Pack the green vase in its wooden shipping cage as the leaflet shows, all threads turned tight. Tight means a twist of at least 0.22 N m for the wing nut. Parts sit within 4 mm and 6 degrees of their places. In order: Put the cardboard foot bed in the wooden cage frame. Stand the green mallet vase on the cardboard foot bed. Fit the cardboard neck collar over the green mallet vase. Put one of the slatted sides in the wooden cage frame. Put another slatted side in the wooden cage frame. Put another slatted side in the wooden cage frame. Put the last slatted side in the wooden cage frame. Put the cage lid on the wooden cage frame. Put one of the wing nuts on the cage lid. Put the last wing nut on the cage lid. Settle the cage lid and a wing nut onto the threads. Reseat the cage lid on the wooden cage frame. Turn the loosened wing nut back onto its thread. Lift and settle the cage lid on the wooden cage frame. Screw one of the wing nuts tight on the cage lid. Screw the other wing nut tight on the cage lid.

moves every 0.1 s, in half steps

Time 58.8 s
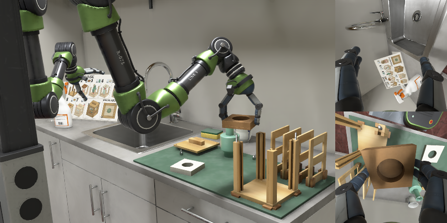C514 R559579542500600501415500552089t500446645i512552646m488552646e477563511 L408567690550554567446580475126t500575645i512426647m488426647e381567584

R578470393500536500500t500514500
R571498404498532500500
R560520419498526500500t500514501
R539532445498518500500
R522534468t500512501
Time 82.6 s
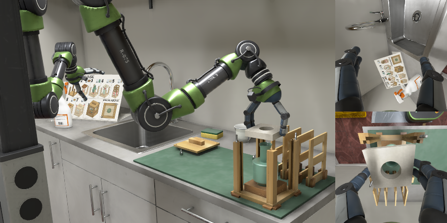C514 R573583524500600500427501569088t500447645i512552647m488552647e486561508 L408567690550554567446580475126t500575645i512426647m488426647e381567584

Rt500512501i500490500
R498498500
hold
Rt500514500i500489500
R498498500t500515500i500488500m500489500
Rt500516500i500487500m500488500
hold
Rt500515500i500488500m500489500
R496502499
R496510499t500513500i500489500
R496522499498502498500m500490500
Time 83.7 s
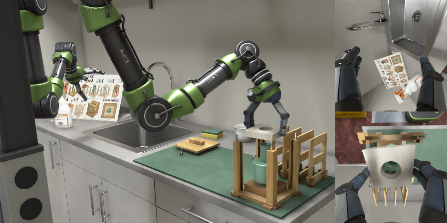C514 R573583524500600500427501569088t500447645i512552646m488552647e485561508 L408567690550554567446580475126t500575645i512426647m488426647e381567584

R496532499
R496538499497502497500
R497542497t500512500i500490500
R497544497498504500500
R498548498500506500500t500512501m500491500
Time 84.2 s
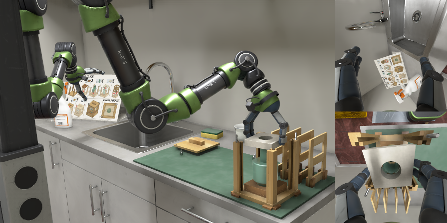C514 R573591524502600498428503570088t500447645i512552646m488552647e482562507 L408567690550554567446580475126t500575645i512426647m488426647e381567584

R498552500500508500500t500511501
R498554500500510500500i500491500
R498548500500510498500t500512500i500490500
R498540498t500514500m500490500
R498528498i500489500
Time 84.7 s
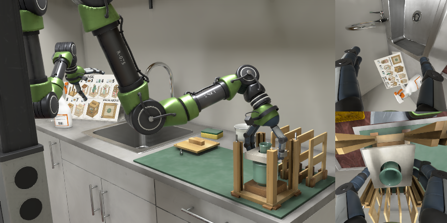C514 R573602524502600498433503574088t500447645i512552646m488552647e481563507 L408567690550554567446580475126t500575645i512426647m488426647e381567584

R498516498500502500500
Rt500512500i500489500m500490500
R498502500i500490500m500491500
Rt500511501i500491501
Rt500510501m500492501
Rt500509501i500492501m500493501
Rt500510501
Rt500505500i500496500m500496500
R498500498t500501500i500499500m500499500
Rt500499500i500501500m500501500
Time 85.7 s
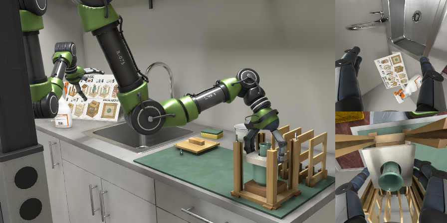C514 R573604524501600498434502575090t500445645i512552646m488553646e481563507 L408567690550554567446580475126t500575645i512426647m488426647e381567584

Rt500498500i500503500m500503500
Rt500497500i500504500m500504500
Rt500492500i500508500m500508500
Rt500491500i500509500m500509500
hold
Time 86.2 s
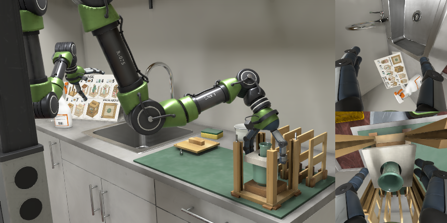C514 R573605524501600498434503575106t500438645i512560646m488560647e481563507 L408567690550554567446580475126t500575645i512426647m488426647e381567584

Rt500497500
hold
R498490500
R498476500
R498448498
R498418498
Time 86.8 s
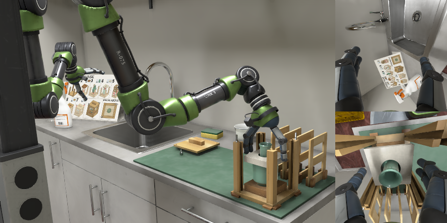C514 R573601524502600498434503575112t500435645i512564646m488564647e481563507 L408567690550554567446580475126t500575645i512426647m488426647e381567584

R502394500t500509500i500491500m500491500
R507382504502500498500t500513500i500488500m500488500
R522392513507500497500t500512500i500488500m500488500
R542416524512498494500t500512500i500488500m500488500
R569452540519498490500t500512500i500487500m500488500
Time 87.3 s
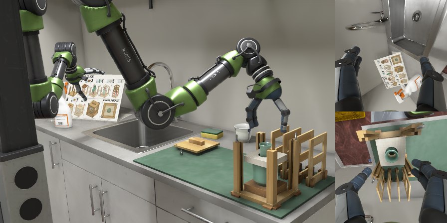C514 R576579526504600501434502575085t500448645i512551646m488551647e489559510 L408567690550554567446580475126t500575645i512426647m488426647e381567584

R592486554525498487500t500512500i500488500m500488500
R608510564529498482500t500512500i500488500m500488500
R616522568531498480500t500512500i500488500m500488500
R606532564529498482500t500512500i500488500m500488500
R590540556526498483500t500512500i500488500m500488500
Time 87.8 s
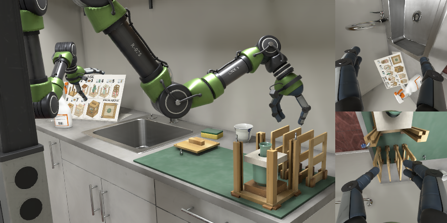C514 R599580540514597520432495573049t500467646i512532647m488533647e502553513 L408567690550554567446580475126t500575645i512426647m488426647e381567584

R565544540519500488500t500512500i500488500m500488500
R540540524514500491500i500492500m500492500
R518530510t500508498i500494499m500494499
Rt500503500i500497500m500497500
Rt500506498i500495499m500495499
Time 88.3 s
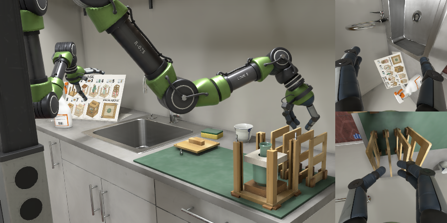C514 R608588545519594529431491572024t500480645i512521646m488521646e505550514 L408567690550554567446580475126t500575645i512426647m488426647e381567584

Rt500515494i500488496m500488496
R498500500t500502500i500499500m500498500
Rt500508497i500493498m500493498
R498506500t500492504i500505502m500504502
R498518500
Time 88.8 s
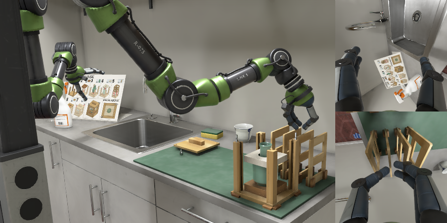C514 R608588546519594529431492572008t500488642i512513645m488513645e505551514 L408567690550554567446580475126t500575645i512426647m488426647e381567584

R496534499
R496548499i500502501
R498546500t500504501i500497501m500496501
R498536498t500505500
R498518498t500505500i500495500
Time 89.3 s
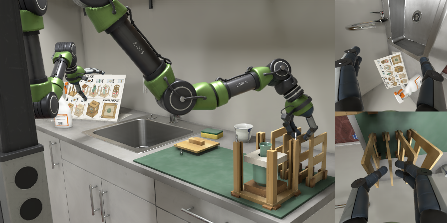C514 R608597546519594529431491572014t500484646i512516647m488515647e504551514 L408567690550554567446580475126t500575645i512426647m488426647e381567584

R498508498t500506500i500495500m500494500
Rt500506500i500495500m500494500
Rt500506500i500495500m500494500
Rt500501500i500495500m500499500
Ri500497500m500499499
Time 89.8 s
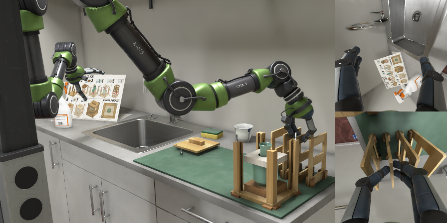C514 R608598546519594529431492572004t500489646i512510647m488510648e504551513 L408567690550554567446580475126t500575645i512426647m488426647e381567584

Rt500512494i500492496m500489495
Rt500523487i500485492m500482491
Rt500530481i500479488m500476488
Rt500528483
R498494500i500479489
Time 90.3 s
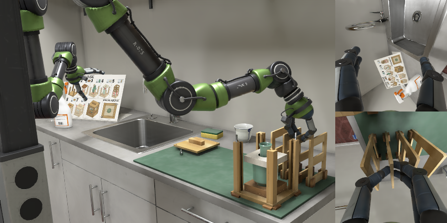C514 R608598546519594529431491572000t500492645i512509646m488509647e504551513 L408567690550554567446580475126t500575645i512426647m488426647e381567584

R498488500
R496472499
R497450497
R492422492
R483396484498500500500
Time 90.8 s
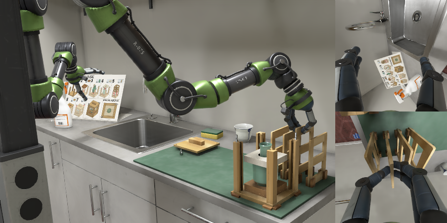C514 R608589545520594529431492572000t500492645i512509646m488509647e504551514 L408567690550554567446580475126t500575645i512426647m488426647e381567584

R470380470
R455372457
R441374443499500504500
R431380435
R421392424499500506500
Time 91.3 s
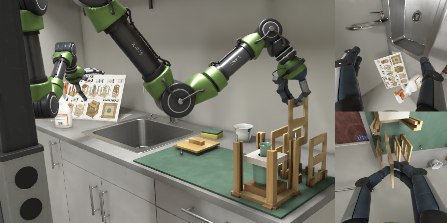C514 R597563535519594528432492573000t500492645i512509646m488509647e503552511 L408567690550554567446580475126t500575645i512426647m488426647e381567584

R414406419497498505500
R411424414
R411446416497498505500
R423470425
R439488443
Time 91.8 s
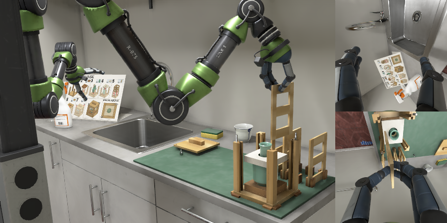C514 R580550518517595527431492572000t500492645i512509646m488509647e499556505 L408567690550554567446580475126t500575645i512426647m488426647e381567584

R461502464499500504500
R480508481
hold
hold
R498500500
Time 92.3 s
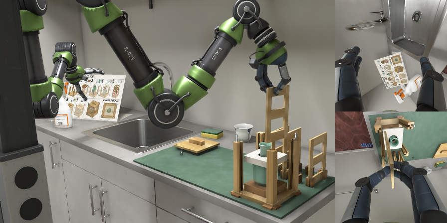C514 R576551515515595527431491572000t500492645i512509646m488509647e496557503 L408567690550554567446580475126t500575645i512426647m488426647e381567584

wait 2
R499498494
R505498489
R511498478
R515498473500498500500
R515498473
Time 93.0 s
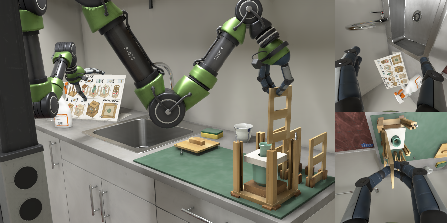C514 R578551512515595527431491572000t500492645i512509646m488509647e497557502 L408567690550554567446580475126t500575645i512426647m488426647e381567584

R511498480
R505500487500498498500t500526485i500478489
R499502494
R496504499
R496504501
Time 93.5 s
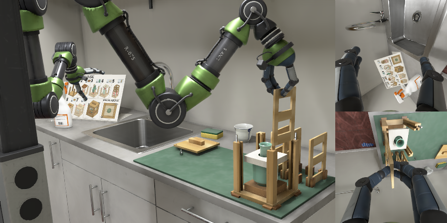C514 R580551509515595527430491571000t500492645i512509646m488509647e497557501 L408567690550554567446580475126t500575645i512426647m488426647e381567584

R498504502
R498504500
R498508500
R496510499
R496508499
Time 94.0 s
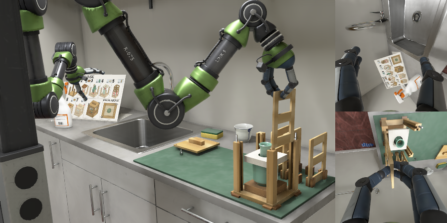C514 R579553510515595527430491571000t500492645i512509646m488509647e496557501 L408567690550554567446580475126t500575645i512426647m488426647e381567584

hold
hold
hold
R502498502
R505500505
R505502503
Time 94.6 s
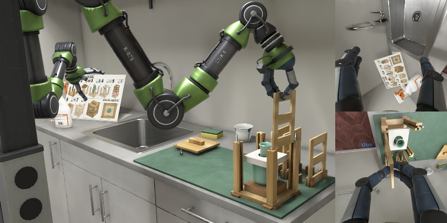C514 R580554510515595527430491571000t500492645i512509646m488509647e496557501 L408567690550554567446580475126t500575645i512426647m488426647e381567584

R502504500
R497506497
R495508497
R495508497
hold
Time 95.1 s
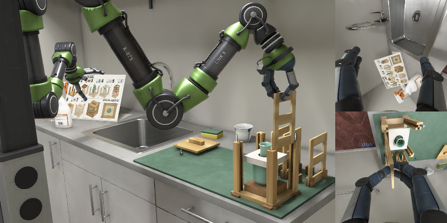C514 R580554510516595527430491571000t500492645i512509646m488509647e495558501 L408567690550554567446580475126t500575645i512426647m488426647e381567584

Ri500478488m500476488
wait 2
R498500498
R498494500
R498494500500502502500
hold
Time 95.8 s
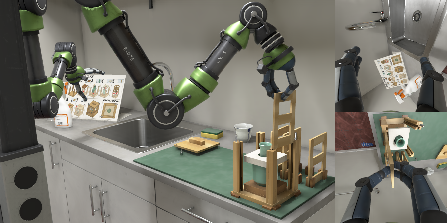C514 R580554510515595527430491571000t500492645i512509646m488508647e496557501 L408567690550554567446580475126t500575645i512426647m488426647e381567584

R498500500
R496504499
R496506499
R495508497
hold
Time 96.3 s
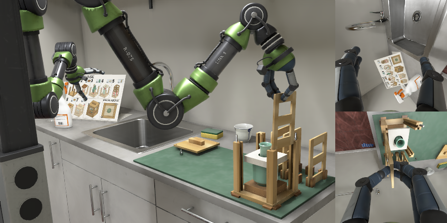C514 R580555510515595527431491572000t500492645i512509646m488508647e495558501 L408567690550554567446580475126t500575645i512426647m488426647e381567584

hold
hold
hold
R497504497500500498500
R495508495502500498500
R494520490505500497500
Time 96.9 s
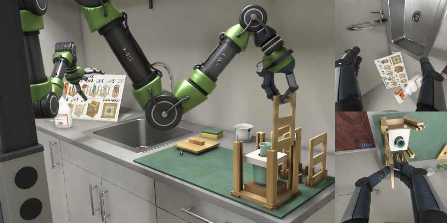C514 R580556510516595527431491572000t500492645i512509646m488508647e494558501 L408567690550554567446580475126t500575645i512426647m488426647e381567584

R492532488507500497500
R492554488507498495500
R492574490
R494596492505498497500
R495610497
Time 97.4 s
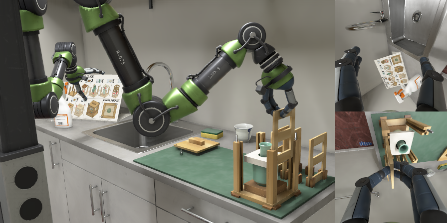C514 R579569508517593531430489571000t500492645i512509646m488508647e485562498 L408567690550554567446580475126t500575645i512426647m488426647e381567584

R497618497
R498616500
R498600498
R497578497
R497548497
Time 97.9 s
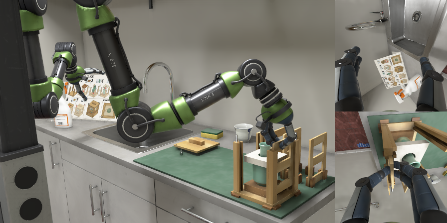C514 R579592508517593532430489570000t500492645i512509646m488508647e475565498 L408567690550554567446580475126t500575645i512426647m488426647e381567584

R496526499
R498510500
hold
Rt500525486m500476487
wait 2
Rt500513494i500488495m500487495
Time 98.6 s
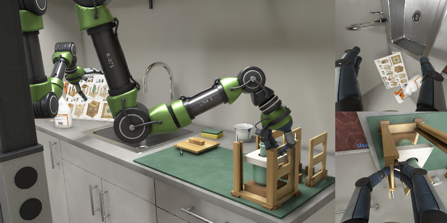C514 R579595508518593532430489570000t500491645i512509646m488509647e474565498 L408567690550554567446580475126t500575645i512426647m488426647e381567584

R498500500t500501500i500499500m500500501
Rt500499500i500501500m500501500
R498500500t500498500i500503500m500503500
Rt500497499i500503499m500503499
Rt500493500i500507500m500507500
Rt500493500m500506499
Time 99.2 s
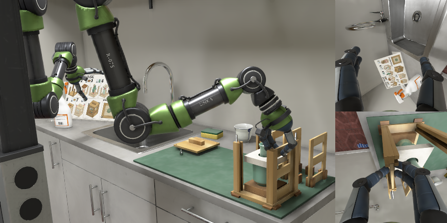C514 R579595508518593532430489570012t500486645i512514646m488514647e474565498 L408567690550554567446580475126t500575645i512426647m488426647e381567584

Ri500504501m500504500
R498488498i500501500
R498474498
R503452503
R512430509
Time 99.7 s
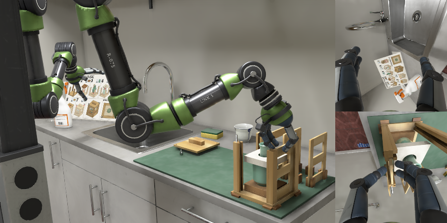C514 R579590508518593532430489570018t500482645i512517646m488517647e475565498 L408567690550554567446580475126t500575645i512426647m488426647e381567584

R530416523500500498500t500499500i500501500m500501500
R550416540501502496500
R573432558503502495500
R592458573503502495500i500501500
R602488581503502495500
